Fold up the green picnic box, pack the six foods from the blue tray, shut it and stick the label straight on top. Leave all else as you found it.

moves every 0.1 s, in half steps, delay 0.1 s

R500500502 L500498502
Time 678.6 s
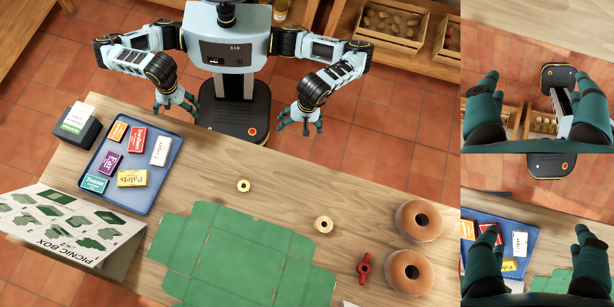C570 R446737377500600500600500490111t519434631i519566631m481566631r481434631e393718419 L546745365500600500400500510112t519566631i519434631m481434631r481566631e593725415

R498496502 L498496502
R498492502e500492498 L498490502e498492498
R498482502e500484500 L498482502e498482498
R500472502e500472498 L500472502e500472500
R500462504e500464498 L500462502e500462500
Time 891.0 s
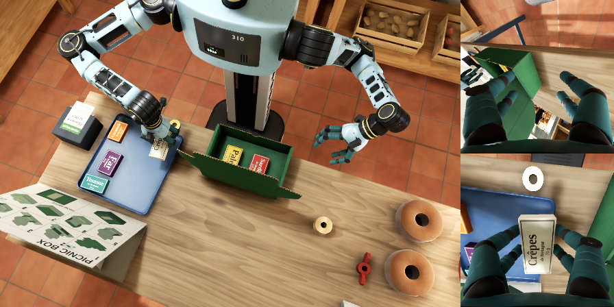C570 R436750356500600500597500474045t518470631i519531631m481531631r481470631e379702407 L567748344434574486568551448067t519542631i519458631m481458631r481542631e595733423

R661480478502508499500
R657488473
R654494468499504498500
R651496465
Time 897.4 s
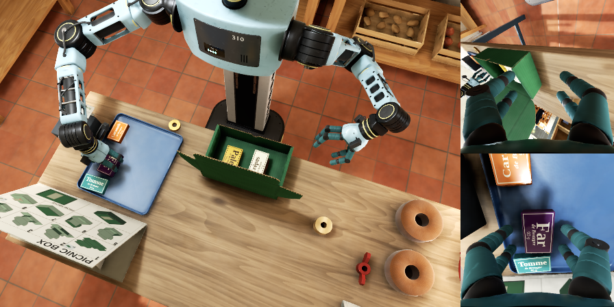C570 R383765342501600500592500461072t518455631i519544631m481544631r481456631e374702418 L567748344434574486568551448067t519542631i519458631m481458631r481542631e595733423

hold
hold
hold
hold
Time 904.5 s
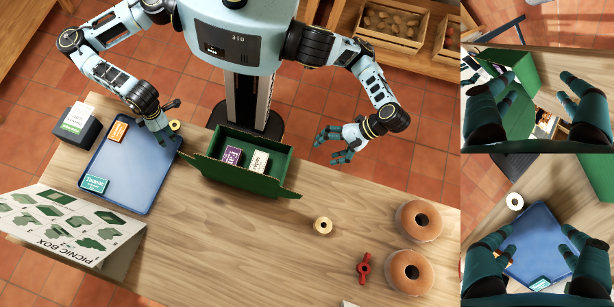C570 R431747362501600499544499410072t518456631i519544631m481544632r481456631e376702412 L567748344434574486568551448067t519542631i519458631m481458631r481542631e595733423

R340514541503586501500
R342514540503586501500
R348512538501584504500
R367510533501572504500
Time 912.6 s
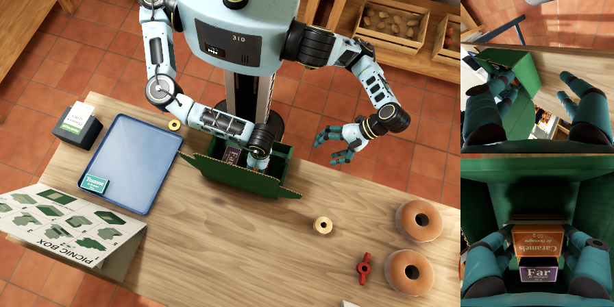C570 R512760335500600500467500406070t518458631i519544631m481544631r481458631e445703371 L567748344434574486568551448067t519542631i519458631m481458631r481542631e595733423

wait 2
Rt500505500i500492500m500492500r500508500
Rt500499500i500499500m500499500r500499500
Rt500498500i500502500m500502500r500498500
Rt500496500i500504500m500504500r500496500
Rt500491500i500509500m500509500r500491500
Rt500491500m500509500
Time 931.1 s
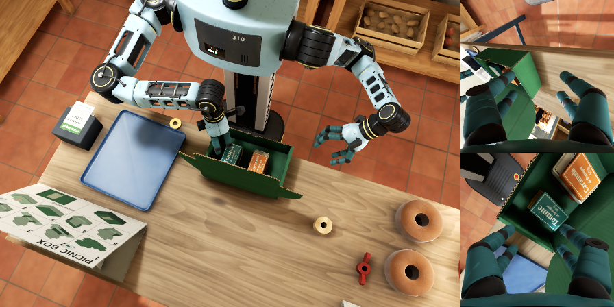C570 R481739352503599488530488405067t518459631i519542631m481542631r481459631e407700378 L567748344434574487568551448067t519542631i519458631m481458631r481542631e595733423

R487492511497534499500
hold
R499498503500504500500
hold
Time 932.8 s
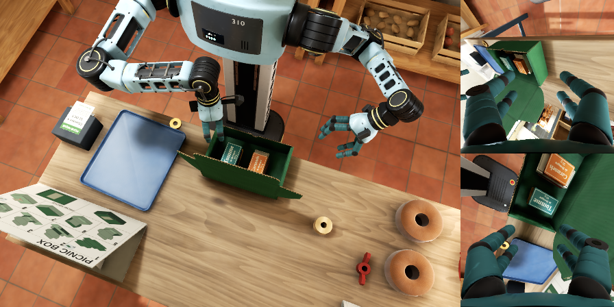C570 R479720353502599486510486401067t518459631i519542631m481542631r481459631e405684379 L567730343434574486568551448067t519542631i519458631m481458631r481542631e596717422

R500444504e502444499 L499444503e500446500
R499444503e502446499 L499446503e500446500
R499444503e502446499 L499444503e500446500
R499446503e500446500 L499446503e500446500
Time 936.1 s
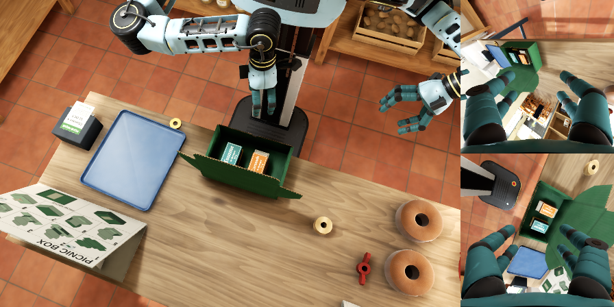C570 R512691359502599487510486401067t518459631i519542631m481542631r481459631e440652385 L600700349435574487569551448067t519542631i519458631m481458631r481542631e630685428

hold
hold
hold
R479498484496510500500t500505500i500495500m500495500r500505500
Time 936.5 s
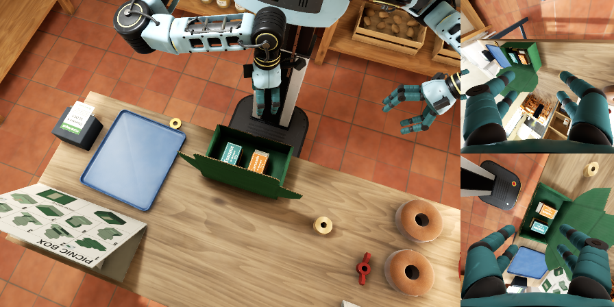C570 R514690359501599486511486402067t518459631i519542631m481542631r481459631e440652385 L602700349434574486568551448067t519542631i519458631m481458631r481542631e630685428

R466496466490520502500
R447492439484534502500t500505500i500495500m500495500r500505500
R431492423479542501500t500501500i500499500m500499500r500501500
R420490410475548503500t500504500i500494500m500494500r500506500
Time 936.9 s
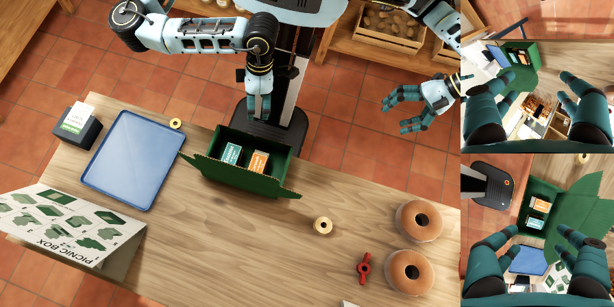C570 R508690352499598481498481402057t518464631i519537631m481537631r481463631e438651386 L602700349434574486568551448067t519542631i519458631m481458631r481542631e630685428

R416492406475548503500t500502500i500497500m500497500r500503500
R423494403478540504500t500504499i500494499m500494499r500506499
R436500404484530502500t500501500i500499500m500499500r500499500
R452504411t500499500i500501500r500499500e506488493
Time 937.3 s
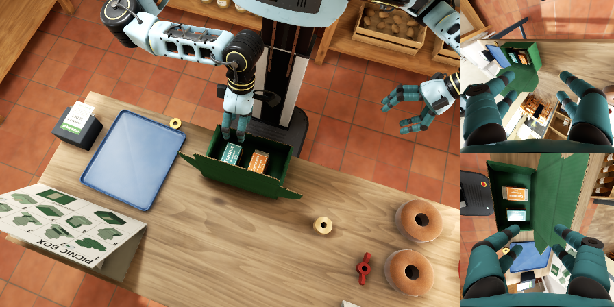C570 R495689336492595470474469408049t518467631i519533631m481533631r481467631e434650388 L602700349434574486569551448067t519542631i519458631m481458631r481542631e630685428

R466504425494508502500m500502500
R478502453t500499500i500501500m500501500
hold
R494500496
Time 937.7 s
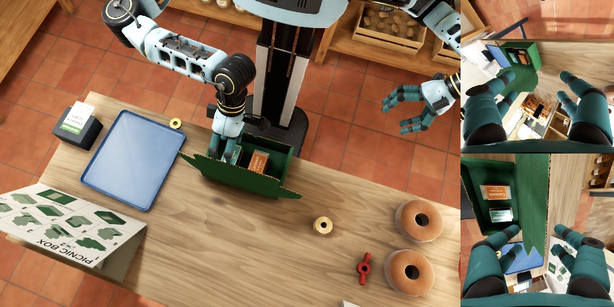C570 R489690324489594469470467411052t518466631i519534631m481534631r481466631e435649387 L602700349434574486568551448067t519542631i519458631m481458631r481542631e630685428

hold
hold
hold
R497520493
R494540483
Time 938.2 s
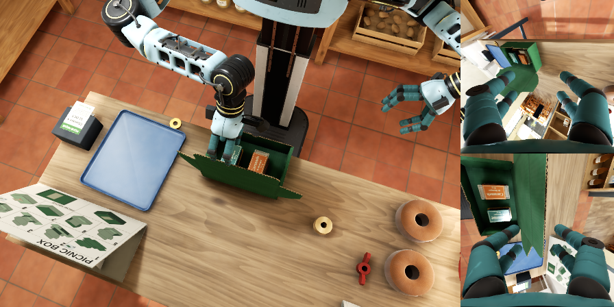C570 R489690323489594468470466411052t518466631i519534631m481534631r481466631e435649387 L602700349434574486568551448067t519542631i519458631m481458631r481542631e630685428

R489558476499502498500
R487560477
R490542485
R493522494498500501500
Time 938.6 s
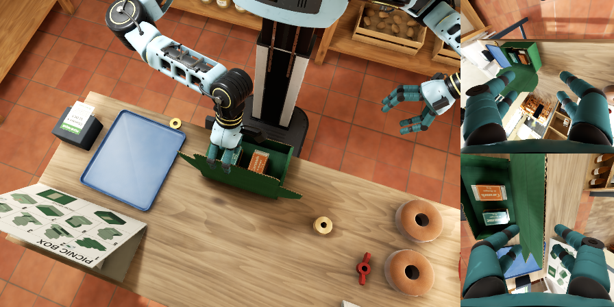C570 R488697319489594468469466411052t518466631i519534631m481534631r481466631e436652387 L602700349434574486568551448067t519542631i519458631m481458631r481542631e630685428

R498506501
hold
hold
hold
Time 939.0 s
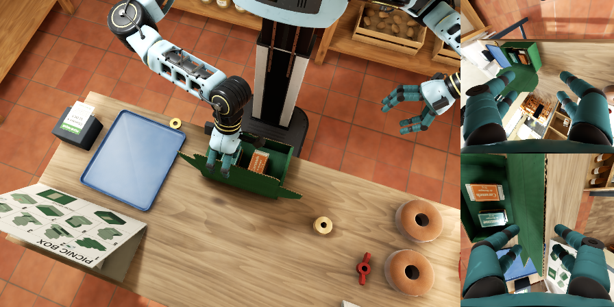C570 R487701318489594468469466411052t518466631i519534631m481534631r481466631e436654387 L602700349434574486568551448067t519542631i519458631m481458631r481542631e630685428

Rt500505500i500495500m500495500r500505500
hold
Rt500505500i500495500m500495500r500505500
Rt500505500i500495500m500495500r500505500
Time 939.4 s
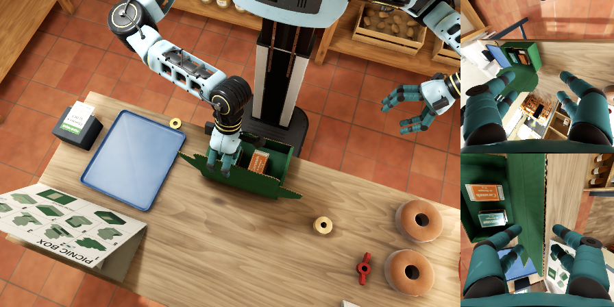C570 R487701318489594468469466411044t518470631i519530631m481530631r481470631e436654387 L602700349434574486568551448067t519542631i519458631m481458631r481542631e630685428

Rt500505500i500495500m500495500r500505500
Rt500505500i500495500m500495500r500505500
Rt500504500i500495500m500495500r500505500
Rt500504500i500495500m500495500r500505500
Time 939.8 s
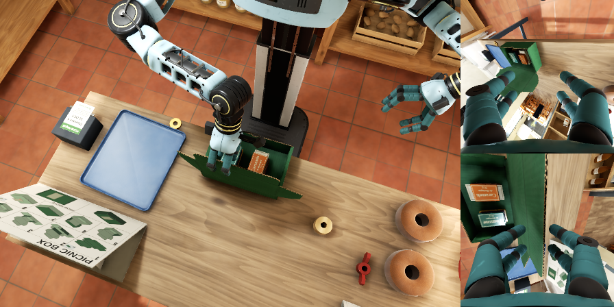C570 R487701318489594468469466411033t518475631i519525631m481525631r481475631e436654387 L602700349434574486568551448067t519542631i519458631m481458631r481542631e630685428

Rt500504500i500495500m500495500r500505500
Rt500504500i500495500m500495500r500505500
Rt500504500i500495500m500495500r500505500
Rt500504500i500495500m500495500r500505500
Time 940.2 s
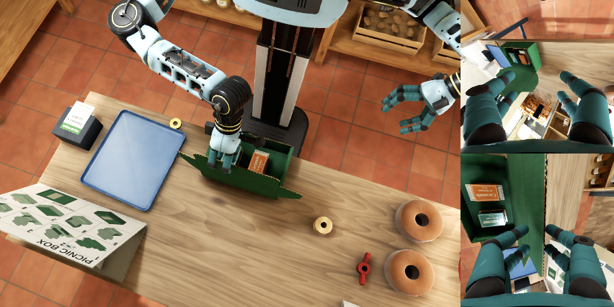C570 R487701318489594468469466411023t518480631i519520631m481520631r481480631e436654387 L602700349434574486568551448067t519542631i519458631m481458631r481542631e630685428

Rt500504500i500495500m500495500r500505500
Rt500504500i500495500m500495500r500505500
Rt500504500i500495500m500495500r500505500
Rt500504500i500495500m500495500r500505500
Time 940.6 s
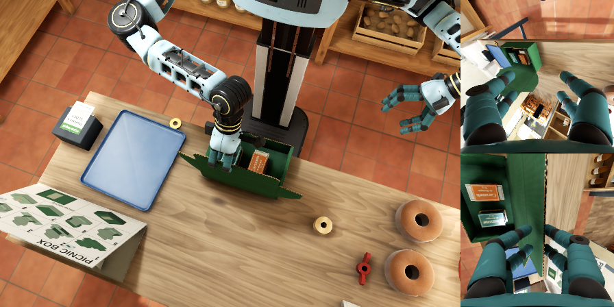C570 R487701318489594468469466411012t518485631i519514631m481514631r481486631e436654387 L602700349434574486568551448067t519542631i519458631m481458631r481542631e630685428

Rt500504500i500495500m500495500r500505500
Rt500504500i500495500m500495500r500505500
Rt500504500i500495500m500495500r500505500
Rt500504500i500499500m500499500r500500499
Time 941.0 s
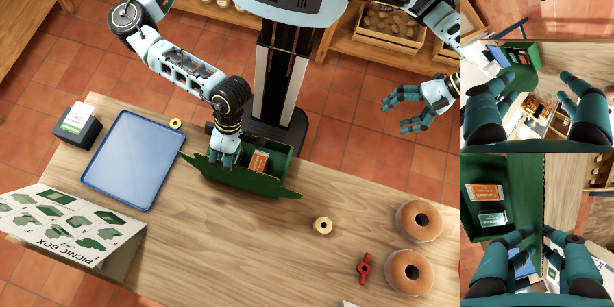C570 R487700318489594468469466411003t518490631i519509631m481509631r481491631e436654387 L602700349434574486568551448067t519542631i519458631m481458631r481542631e630685428

Rt500501500i500498499m500498499r500502499
Rt500504498i500490496m500490496r500509496
Rt500509496i500483492m500483492r500517493
Rt500512494i500480489m500479489r500520490
Rm500481489
hold
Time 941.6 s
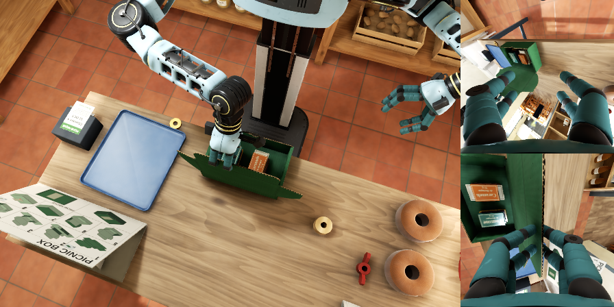C570 R487701318489594468469466411000t518492630i519507631m481507631r481492631e436654387 L602700349434574486568551448067t519542631i519458631m481458631r481542631e630685428

Rt500510495m500481490
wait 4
R499496503
hold
hold
R503500518476500509500
R508504533453500517500
R513510546434500523500
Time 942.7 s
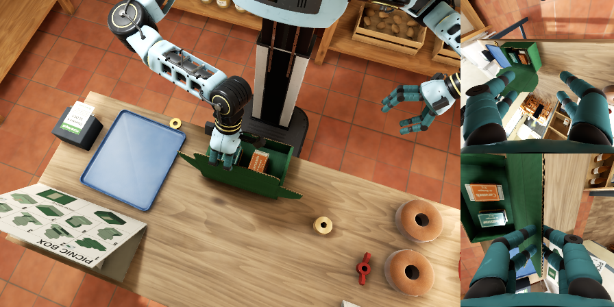C570 R487701318488593466469464412000t518492630i519507631m481507631r481493631e436654387 L602700349434574486568551448067t519542631i519458631m481458631r481542631e630685428

R515518552426500525500
R515526552424500526500e495534515
R516536548422500527500e512540504
R514546542422500527500e527550498
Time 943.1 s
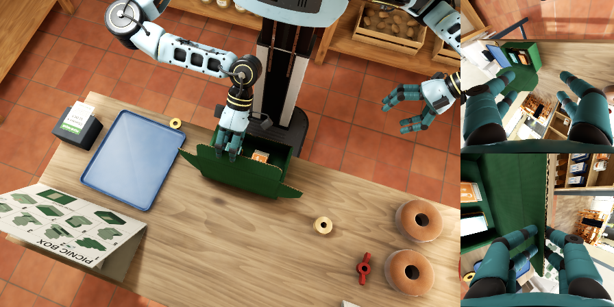C570 R490701325476570433477429434000t519494629i519508631m481508632r481494630e432657391 L602700350434574486568551448067t519542631i519458631m481458631r481542631e630685428

R512554538422498527500t500507497m500479489r500516492e543560495 L497500499
R511564534422498527500t500508497m500479489r500516492
R509572529424498526500e562592511
R505580519426500525500e564608529
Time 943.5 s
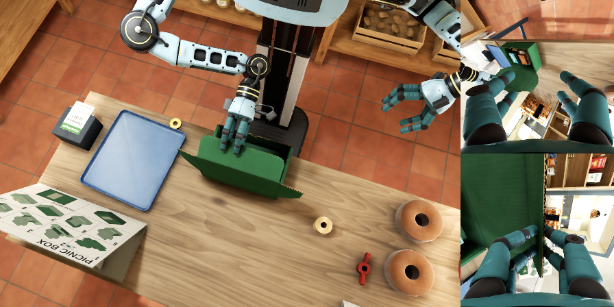C570 R492707331468530410490405472000t519495629i519508631m481509632r481495630e438666391 L602700350434574486568551448067t519542631i519458631m481458631r481542631e630685428

R502584510430500524500e567614543
R496584495434500525500e575608551
R492578484440498522500e581594551
R492556484459498517500t500510495i500482491m500481490r500518490e563562538
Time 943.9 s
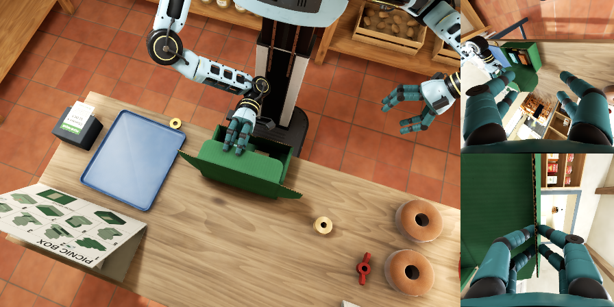C570 R492719332466486407503401513000t518494630i519507630m481508631r481494631e449684396 L602700349434574486569551448067t519542631i519458631m481458631r481542631e630685428

hold
hold
Rt500511494i500483492m500482491r500519489
hold
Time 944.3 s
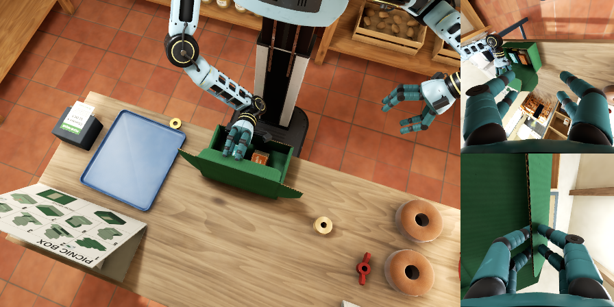C570 R492724330469466411511406532000t518493631i519507630m481508631r481493631e457691401 L602700350434574486568551448067t519542631i519458631m481458631r481542631e630685428

hold
R498500501500500500500
hold
hold
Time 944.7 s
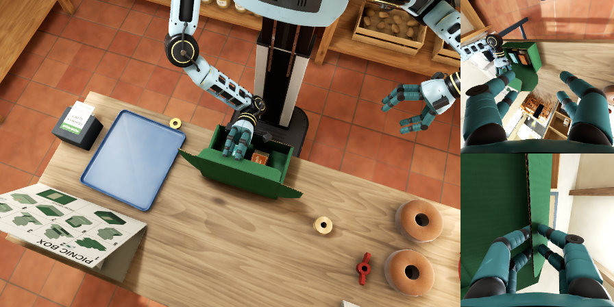C570 R492724330469466411511406533000t518493631i519507630m481508631r481493631e457691401 L602700350434574486568551448067t519542631i519458631m481458631r481542631e630685428

Rt500512493m500483492r500520488
R498504501
R498500501500500500500
hold
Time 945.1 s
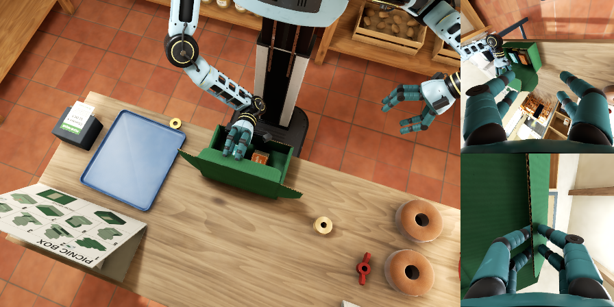C570 R492724330469465411510406533000t518493630i519507630m481508631r481493631e457691401 L602700349434574486568551448067t519542631i519458631m481458631r481542631e630685428

hold
Ri500484493
hold
Rt500507496i500490496m500490495r500512493 Lt500495500i500504500m500505500r500495500
Rt500501499i500498499m500498499r500502499
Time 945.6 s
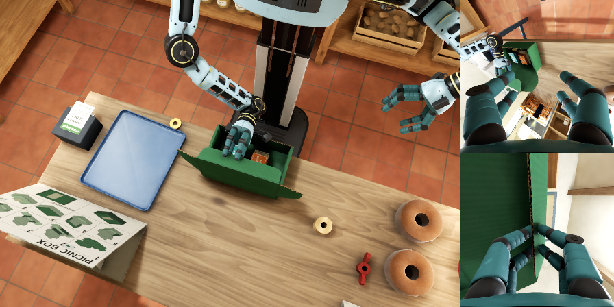C570 R492724330469465412510406534000t518493630i519507631m481508631r481494631e457691401 L602700349434574486568551448067t519542631i519458631m481458631r481542631e630685428

Rt500498500i500502500m500502500r500498500 Lt500499500i500502500m500501500r500498500
Rt500496500i500504500m500503500r500496500 Lt500496499i500508499m500507499r500493499
Rt500492501i500507500m500507500r500490500 Lt500499500i500502500m500502500r500498500
Rt500480501i500520499m500520499r500479500 Lt500495499i500507499m500508499r500493499
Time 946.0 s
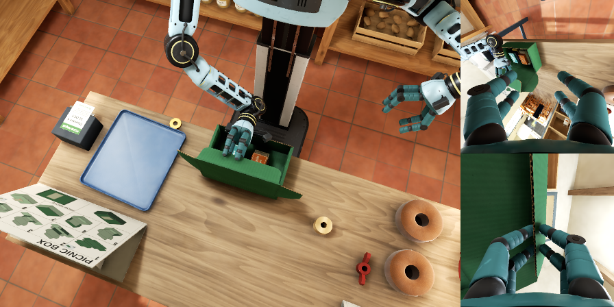C570 R492724330469465411510406533004t518491630i519511631m481512632r481492631e457691401 L602700349434574486568551448060t519538631i519462631m481462631r481537631e630685428

Rt500475501i500530498m500530498r500474500 Lt500501500i500498500m500499500r500502500
Ri500529497m500529496 Lt500501500
Ri500522496m500521496
Ri500513497m500512497
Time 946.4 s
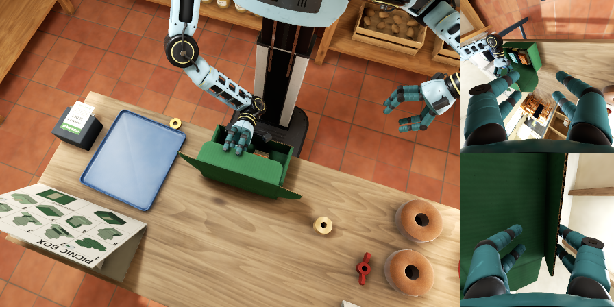C570 R492724330469465411510406533055t518467631i519539631m481539631r481468631e457691401 L602700349434574486568551448055t519536631i519465631m481465631r481535631e630685428

R503506514502500499500i500505499m500505499
R511520541504500500500t500499500i500492502m500499500e500522528
R511530570514500497500i500488503m500495501r500499500e479534553
R490524593533496492500i500487503m500492502e427526579
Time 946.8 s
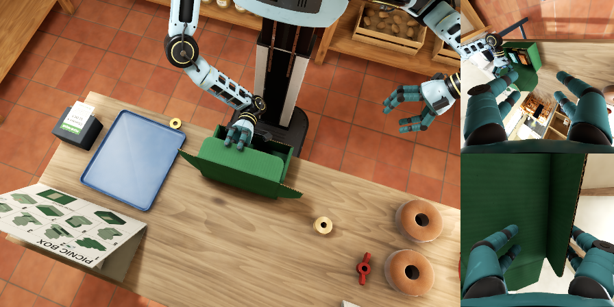C570 R492725332469467411510406532069t518464631i519549628m481550628r481464631e457692402 L602700349434574486568551448057t519537631i519463631m481464631r481537631e630685428

R458504599556492485500i500488502m500490503e373494584
R424482588576490480500i500489501m500491502e334450581
R403466571588488478500i500494500e324408577 L491500499497502499500
R392458553592486477500i500500499e333376577 L481506488494508500500
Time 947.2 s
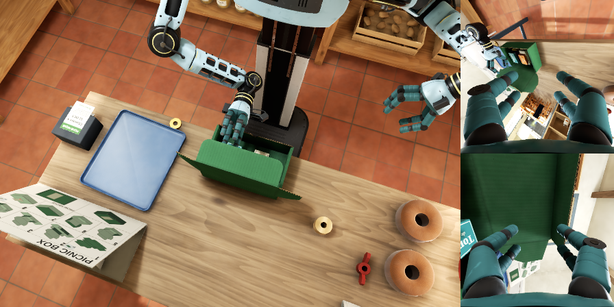C570 R488728346471495405503400504057t518463631i519536631m481540630r481463631e440693414 L602700349434574486568551448057t519537631i519463631m481464631r481537631e630685428

R389456539592484478500i500502500e350352584 L468512476489516500500
R386458526592478485500i500503500 L450518463482526498500
R397462515578466497500 L438524453478532498500
R425468511549446516500 L426526444473536497500
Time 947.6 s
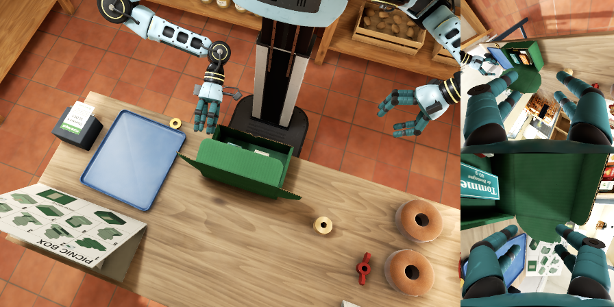C570 R469724354481548414495412452057t518463631i519536631m481537631r481463631e414670427 L597702346433573488564548440058t519537631i519463631m481464631r481537631e630686425

R454478509520428531500 L421528442471538498500
R472488506499418543500 L418528441470540499500
R478496498488414547500 L418530441470540499500
R477498485482412549500 L419530438470540499500
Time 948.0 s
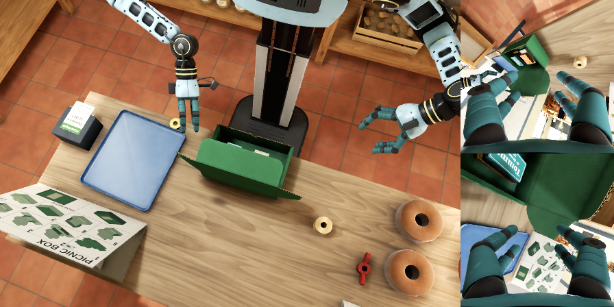C570 R460721355501564423526426438058t518463631i519537631m481537631r481463631e406654442 L584707336432573492549537421058t519537631i519463631m481463631r481537631e633688413

R476498475480412550500 L419530438470540499500
R473498467480412550500e496468500 L417530439470540499500
R474496465480412548500e496460472 L419530438470540499500
R475496462480412548500 L420528440470536500500
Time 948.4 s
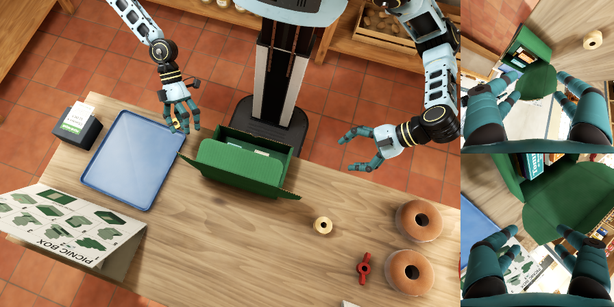C570 R457721352523560423571436471058t518463631i519537631m481537631r481463631e405649447 L571712326431572497529523407058t519537631i519463631m481463631r481537631e633689399

R473496463480414548500 L424524441474532499500
R471494464480414550500 L427520442478524500500
R471494464481414552500e512438412 L432518442485518499500
R473494463483414551500e514460424 L434516443
